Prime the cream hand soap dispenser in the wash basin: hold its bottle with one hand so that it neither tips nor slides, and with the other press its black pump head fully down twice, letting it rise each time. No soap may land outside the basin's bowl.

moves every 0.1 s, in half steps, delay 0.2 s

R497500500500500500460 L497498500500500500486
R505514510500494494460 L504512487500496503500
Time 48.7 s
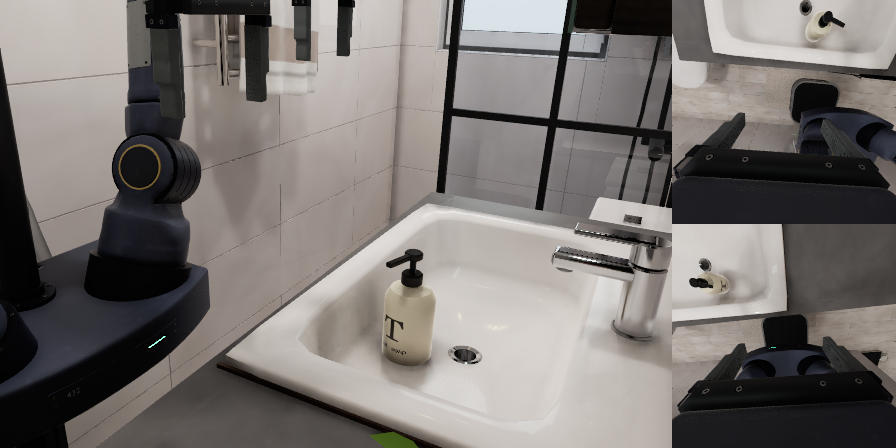C521 R473523387500600500452500413110e398481371 L496518476500600500451500413110e426484501

R518540527499488483460 L517534467500490508500
R535566545497478473500 L531558442502482515500
R547582559497470465460 L543576423502474521500
R552586561497466459460 L548586414501470525500
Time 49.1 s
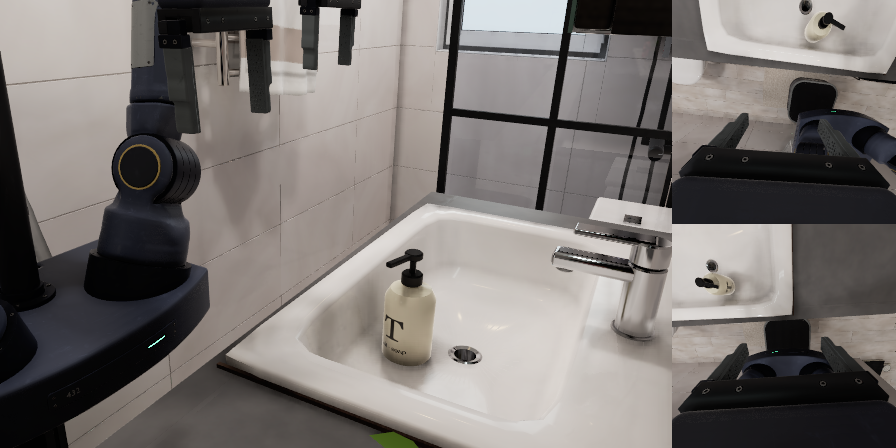C521 R475529390507600500457503410097e397481371 L499523472496600500456498410096e429483501

R554582563498466455460 L550590413501468528500
R554576560498466455460 L548590414503464530500
R554566554496466456460 L547586416501462531500
R553558548496466456467 L546584420501460531500
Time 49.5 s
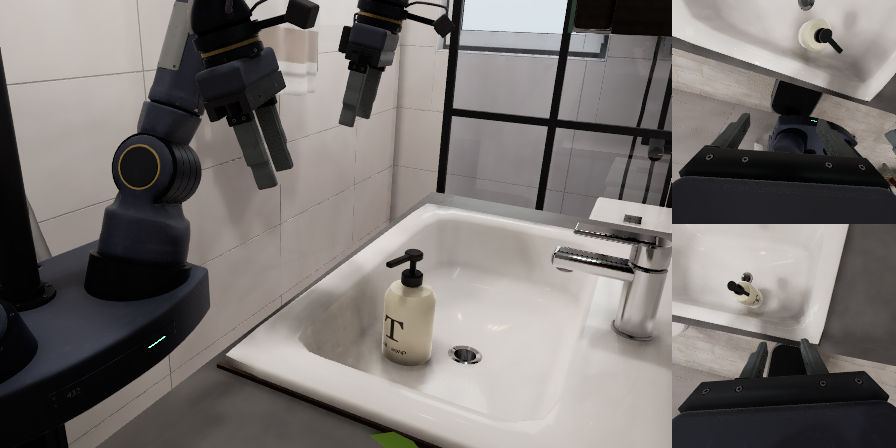C521 R486546403535594503481510402040e394481372 L509541455477597499477494403096e452485496

R553550546496466456500 L543580423503460532500
R553542540498466458500 L539572433502460534500
R553536537498466458500 L534566442502460534500
R548530533497468459500 L529556453501460531500
